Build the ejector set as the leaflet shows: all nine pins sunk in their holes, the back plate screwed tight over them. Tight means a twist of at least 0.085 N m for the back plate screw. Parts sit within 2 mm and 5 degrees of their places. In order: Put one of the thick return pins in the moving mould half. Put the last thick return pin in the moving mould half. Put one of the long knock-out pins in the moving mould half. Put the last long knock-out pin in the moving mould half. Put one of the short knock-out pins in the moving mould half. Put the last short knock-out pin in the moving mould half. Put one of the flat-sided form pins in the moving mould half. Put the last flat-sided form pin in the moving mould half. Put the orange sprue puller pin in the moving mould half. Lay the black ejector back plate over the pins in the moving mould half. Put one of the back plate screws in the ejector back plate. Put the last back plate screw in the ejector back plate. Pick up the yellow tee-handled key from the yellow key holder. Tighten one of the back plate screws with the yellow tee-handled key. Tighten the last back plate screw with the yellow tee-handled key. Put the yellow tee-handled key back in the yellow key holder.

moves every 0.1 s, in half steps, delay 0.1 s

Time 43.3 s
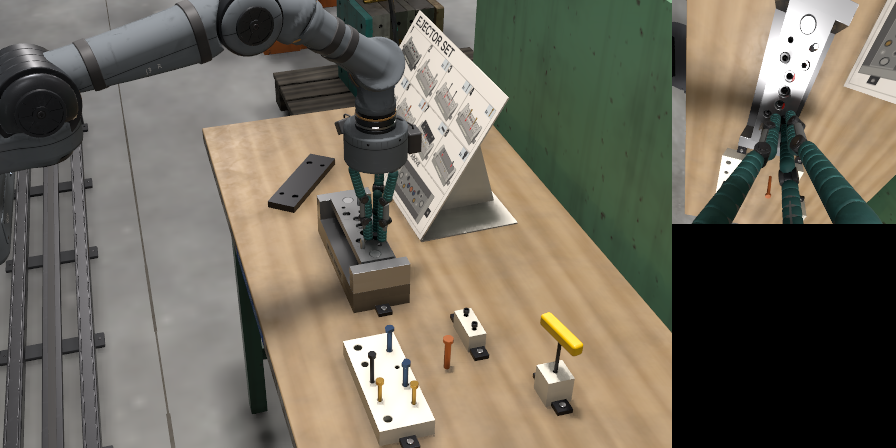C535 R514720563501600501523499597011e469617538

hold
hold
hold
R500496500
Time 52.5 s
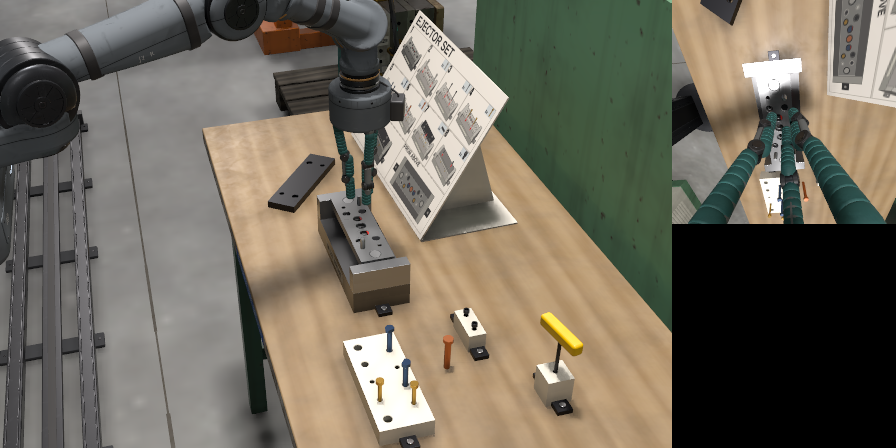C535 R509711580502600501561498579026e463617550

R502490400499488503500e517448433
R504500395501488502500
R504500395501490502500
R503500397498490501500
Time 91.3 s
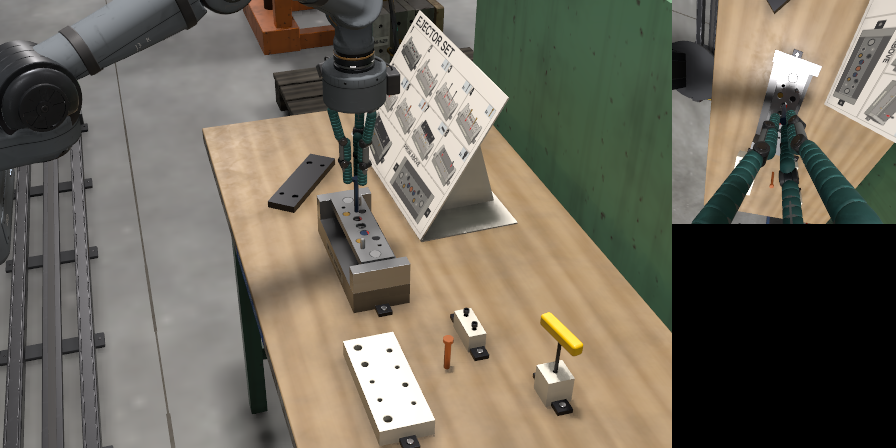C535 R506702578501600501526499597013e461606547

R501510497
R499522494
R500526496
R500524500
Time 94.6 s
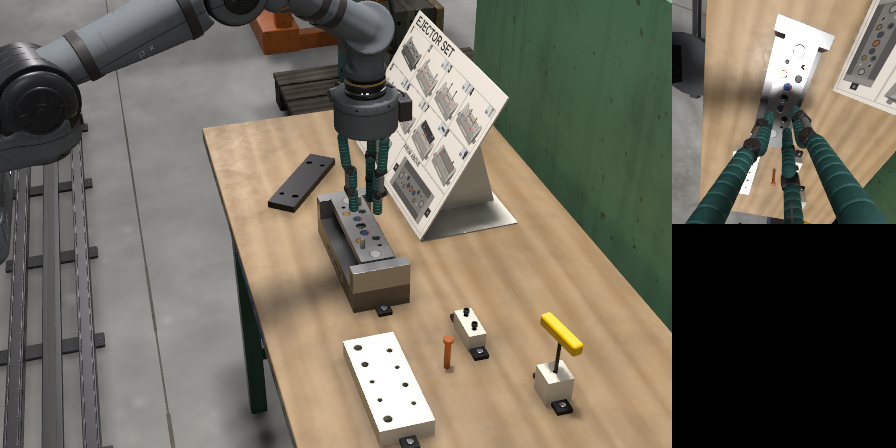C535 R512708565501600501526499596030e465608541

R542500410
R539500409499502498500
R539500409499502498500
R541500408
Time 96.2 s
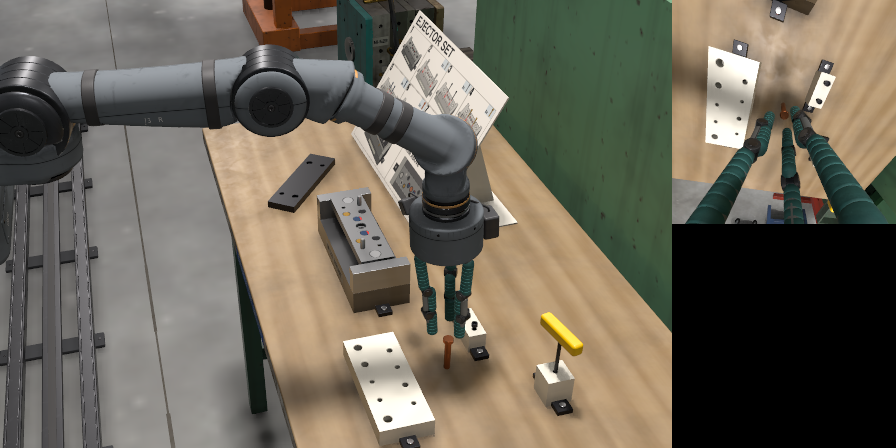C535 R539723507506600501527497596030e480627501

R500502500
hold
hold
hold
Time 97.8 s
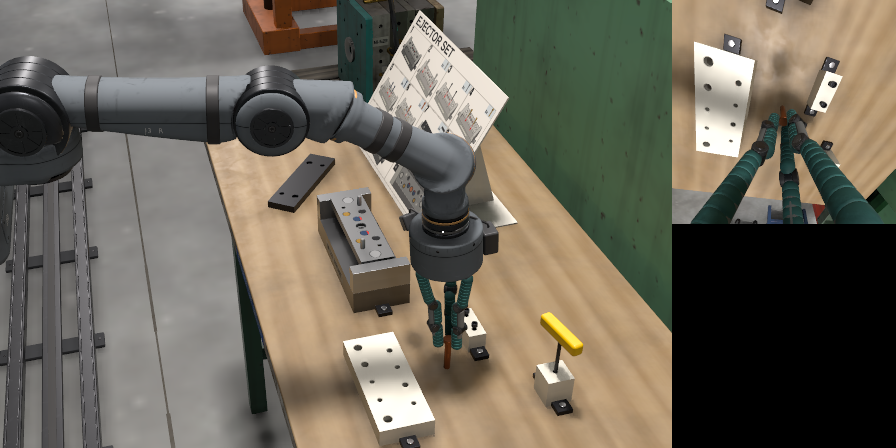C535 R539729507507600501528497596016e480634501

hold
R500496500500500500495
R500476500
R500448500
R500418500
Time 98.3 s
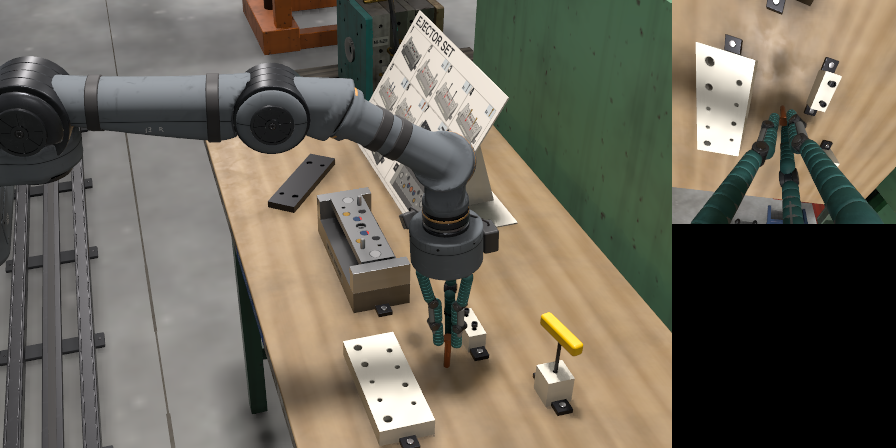C535 R539727507507600501528497596015e480631501

R496400502
R491394513
R484404532
R469438563
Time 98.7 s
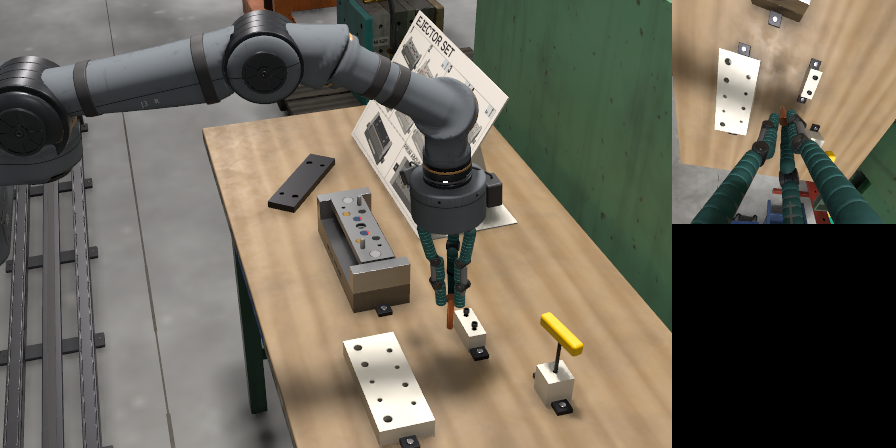C535 R539707508508600501528497596015e478614501

R457474588
R451496604
R451500604500502500500e477472559
R451500600501502502500
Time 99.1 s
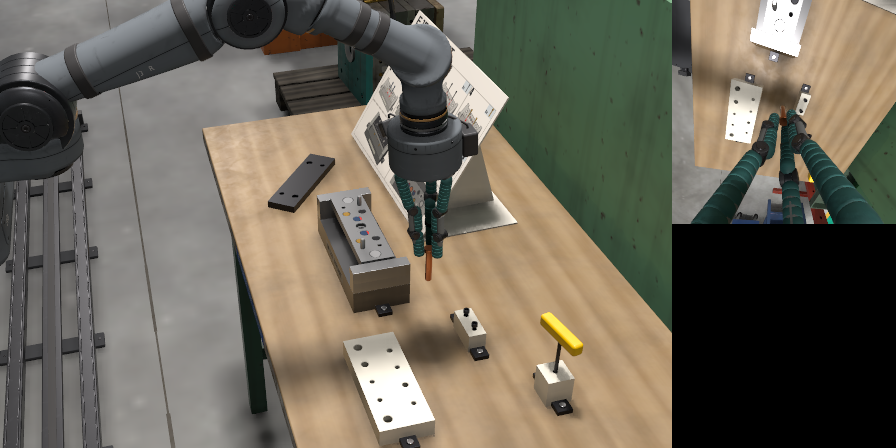C535 R531699525507600501528497596015e473602513

R451498598
R451498600
R451500604500500500500
R453500599
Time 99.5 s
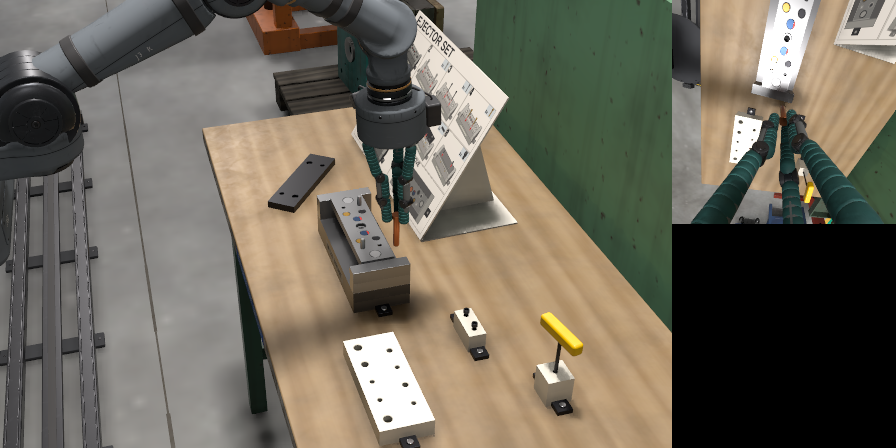C535 R520699547507600501529497596015e467598526

R455500593
R463508581500502500500
R470518564
R482528542
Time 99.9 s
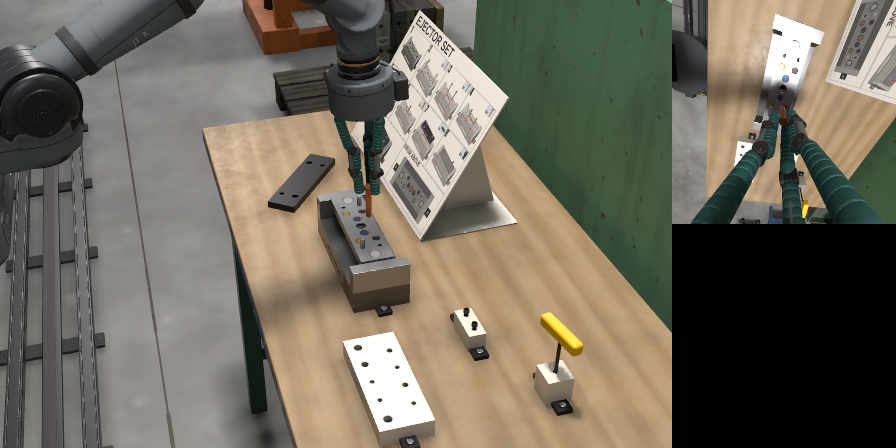C535 R511699566507600501529497596015e461598539

R492532517
R499520503
R501508497
hold
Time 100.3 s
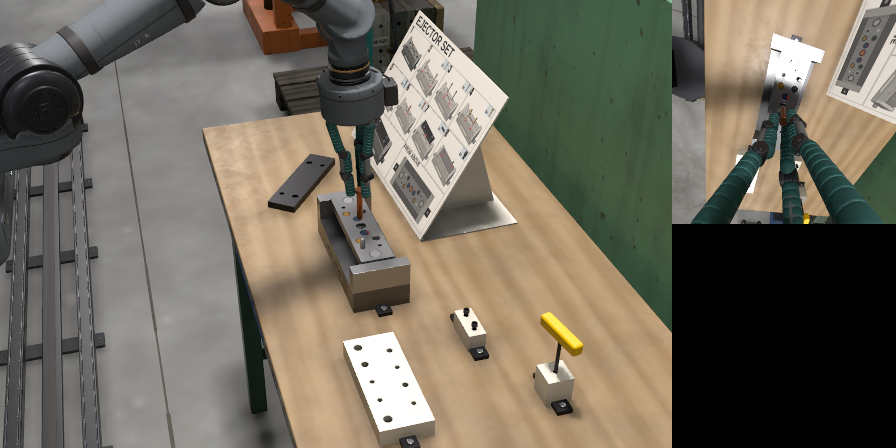C535 R508705573507600501530497595015e461602544

hold
hold
R500500500
R500502500
R499510498
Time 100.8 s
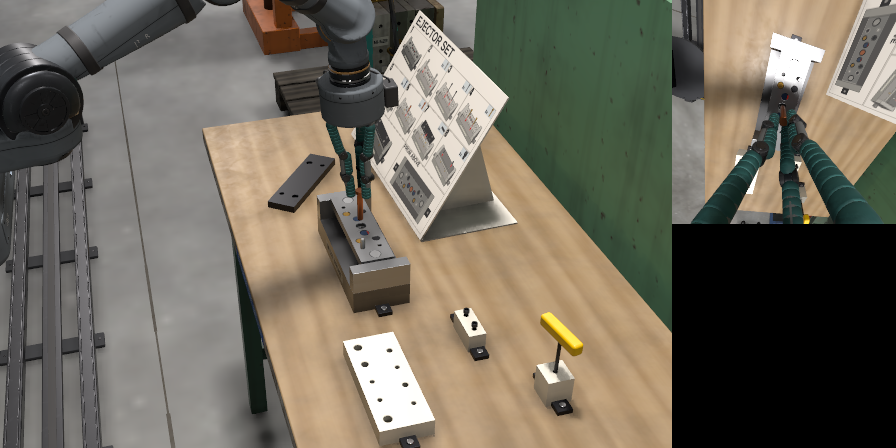C535 R508705573507600501530497595015e461602544

R501522497
R501528497
R501530497
R500536500
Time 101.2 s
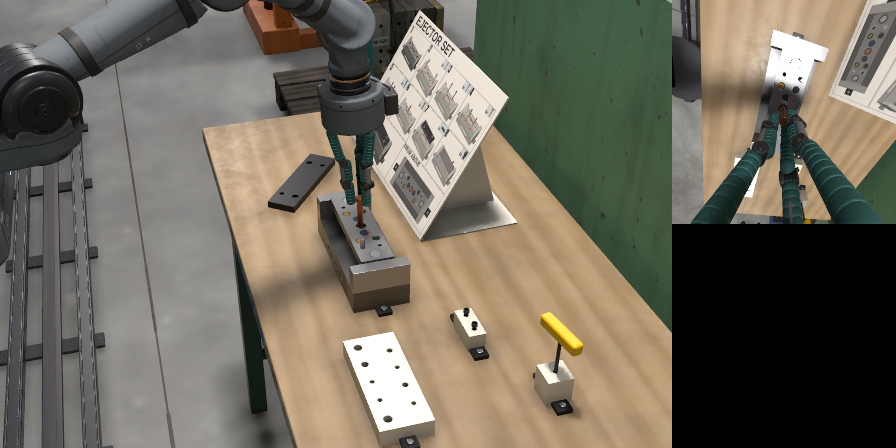C535 R508709573507600501530497595015e462604544

R500542500
R500538500
R500528500
R500514500
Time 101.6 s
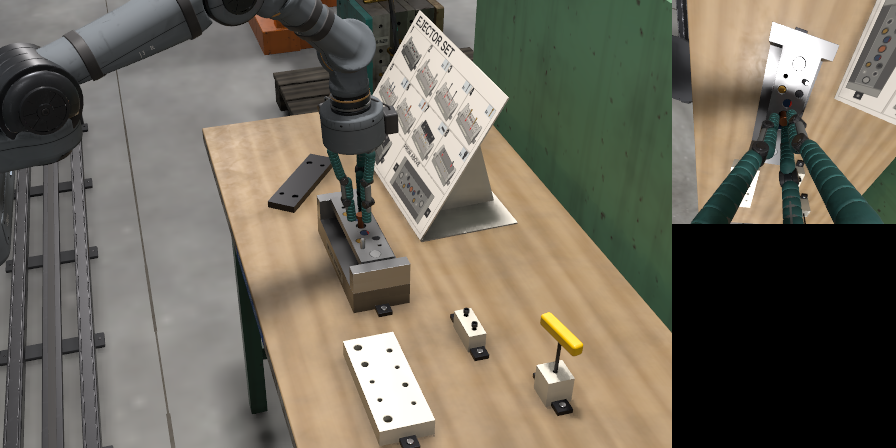C535 R508718572507600501530497595015e463610545

hold
hold
R500500500500500500510
R500500500500500500508
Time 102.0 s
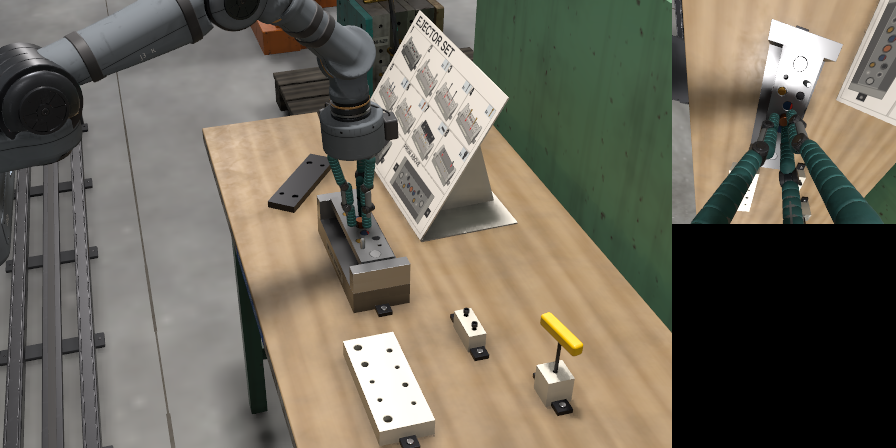C535 R508719573507600501530497595015e463611545

hold
hold
R499498498
R500482500
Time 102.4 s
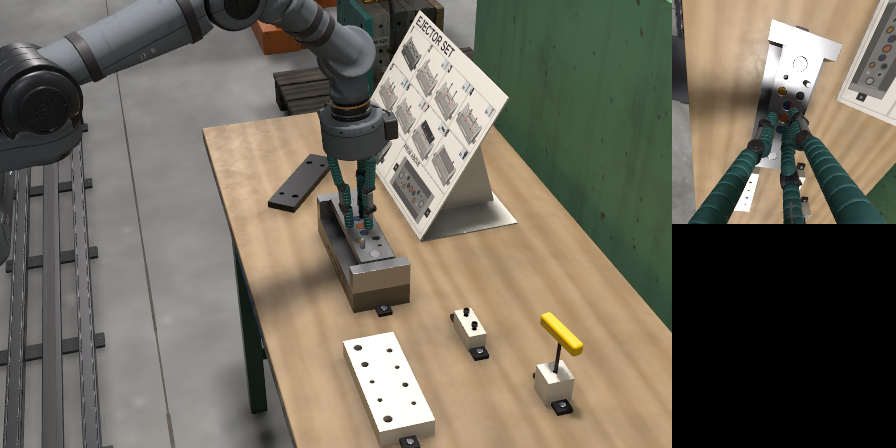C535 R508719573507600501530497595023e463611545

R500462500
R500452500
R500452500
R498464501
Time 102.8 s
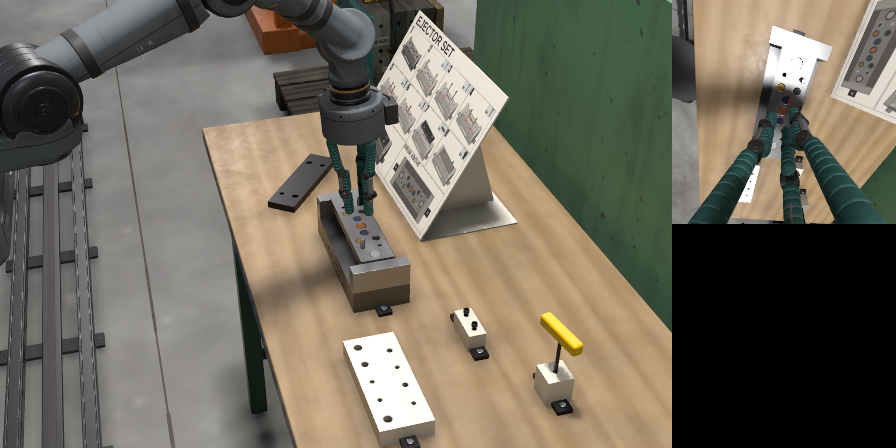C535 R508711572507600501530497595023e462606544

R500476500
R500488500
hold
hold
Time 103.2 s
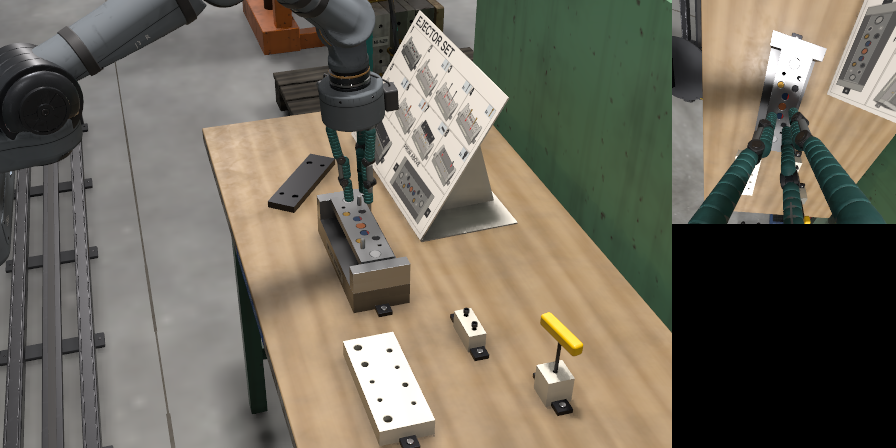C535 R508707572507600501530497595023e461602543

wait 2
B500508500
B500522500
B499538500
B499549501
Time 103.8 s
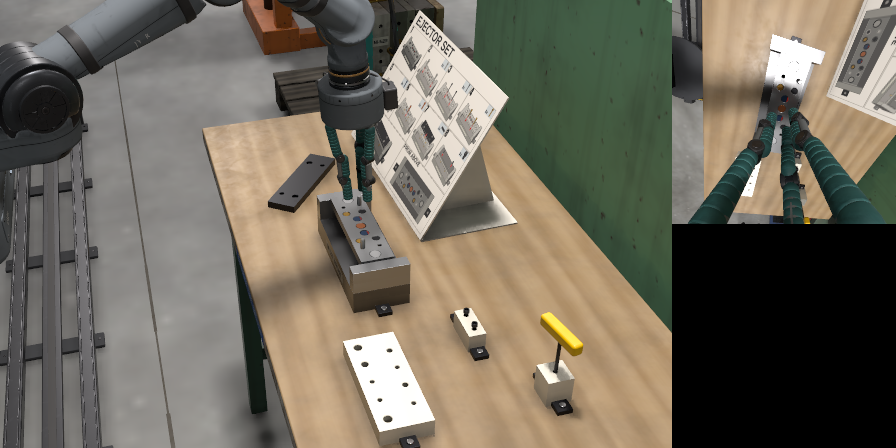C535 R507706575507600502530496595023e460602547

B500556501
B500557501
B500553501
B500543500
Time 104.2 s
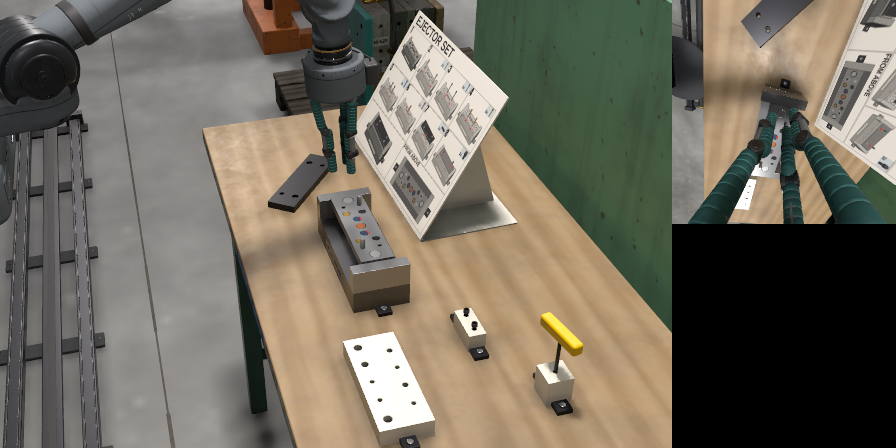C535 R500707600507600501529497596023e454602570

B500530500
B500516500
hold
hold
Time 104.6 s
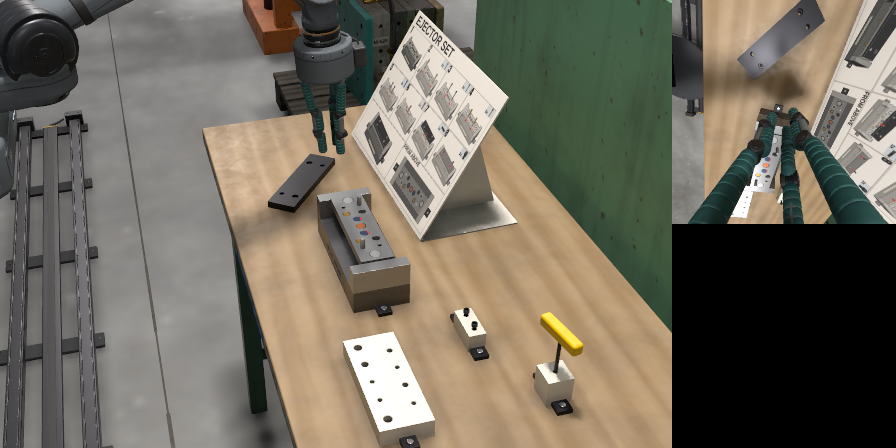C535 R497707614507600501529497596023e450602585

hold
hold
hold
hold
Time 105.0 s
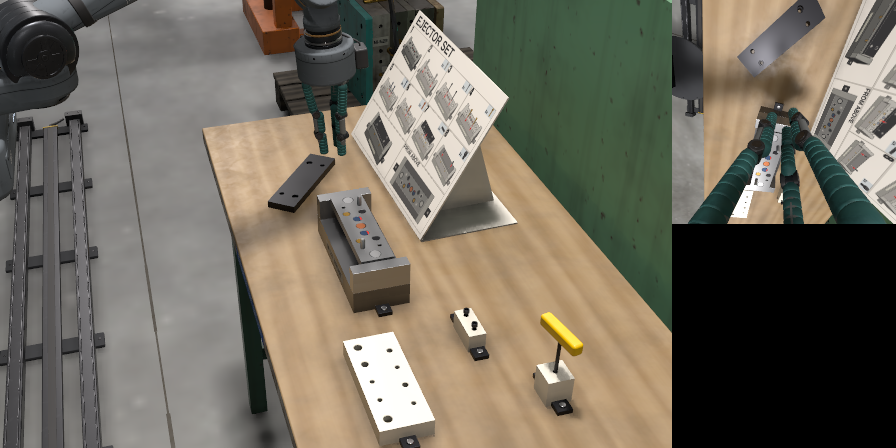C535 R497707612507600501530497595023e450602584

hold
R499500503500496500540
R490502520498478501540
R477504541496456502540
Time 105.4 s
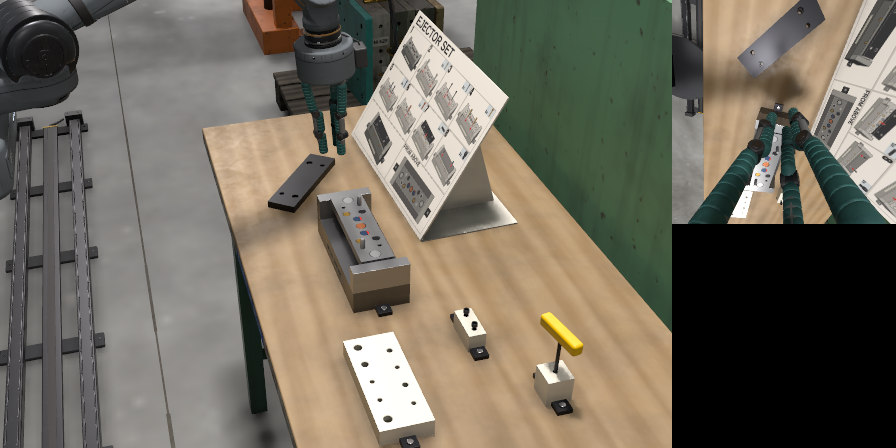C535 R497707613507600501528497596023e450602584

R467504562496438502540
R461506573497426503540
R461518573497420503540
R465532567497418503540
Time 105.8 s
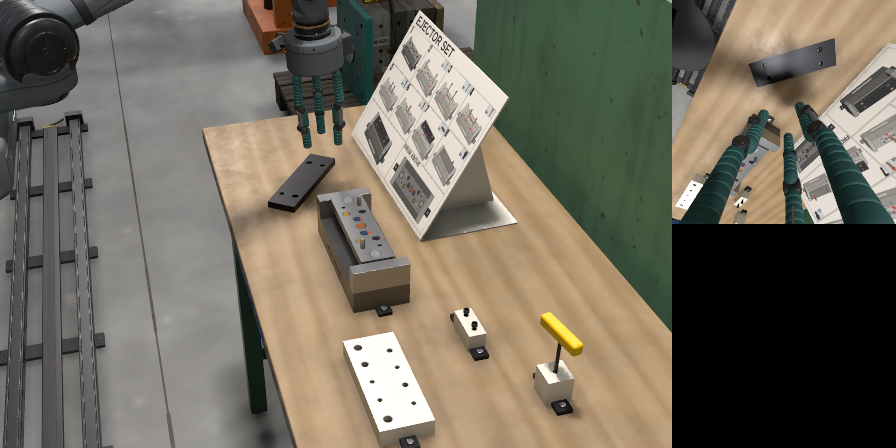C535 R490708625505600501485500599054e447606591

R472552555497420503540
R482568537499422503500
R489576518499424503500
R498570505501434502500
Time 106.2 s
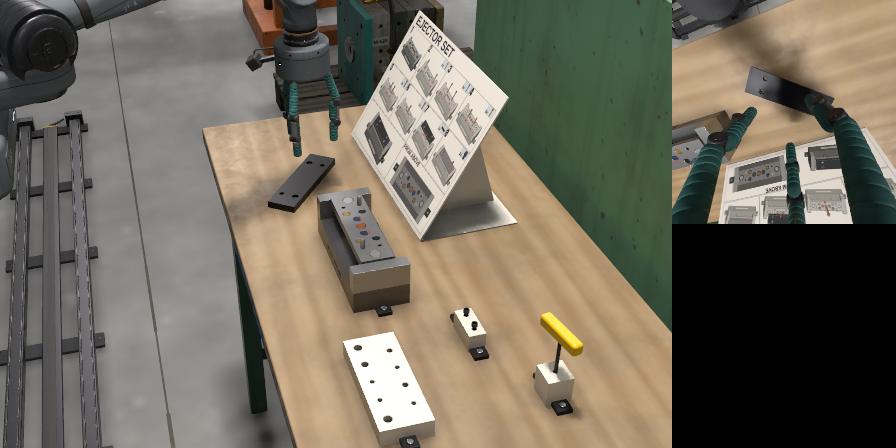C535 R484718637502600500430501572090e444619600

R501556502501454502500
R501538502501474502500
R501522502502488499500
hold
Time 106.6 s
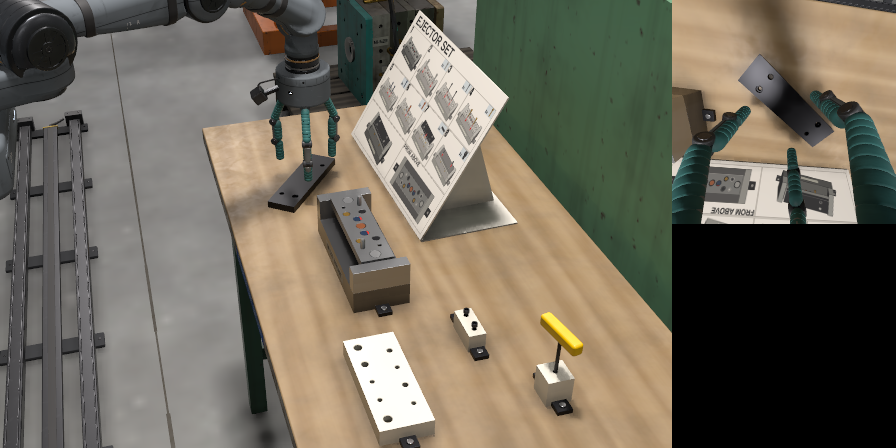C535 R483731638500600500409500542103e445632601

hold
R502500499
hold
hold
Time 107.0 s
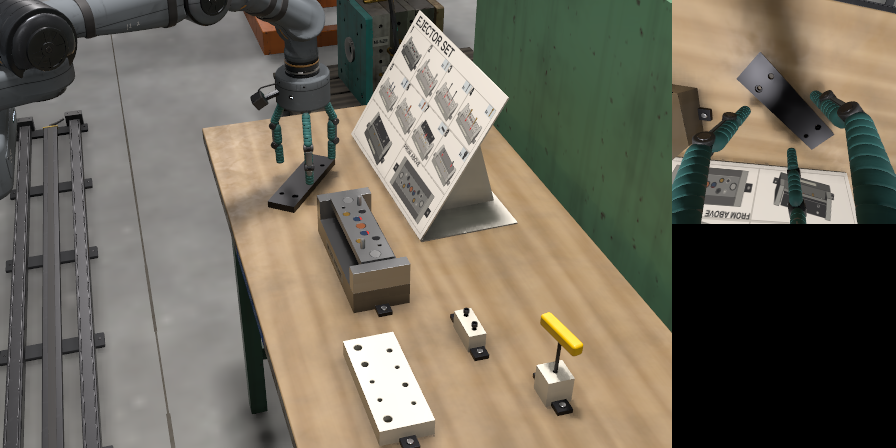C535 R483732638501600501408500540103e445632601

R501514502
R500528504
R498532505
R499532503502498499500
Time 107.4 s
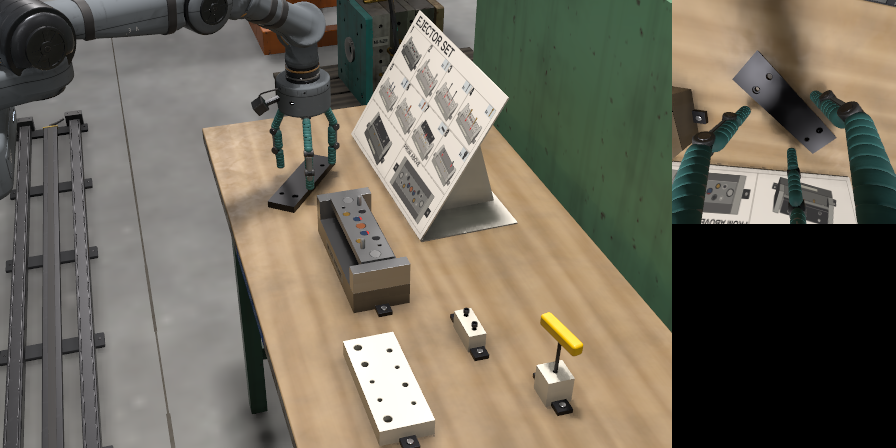C535 R483736639501600501409500540103e444636601

R501524502
R502518499
hold
hold
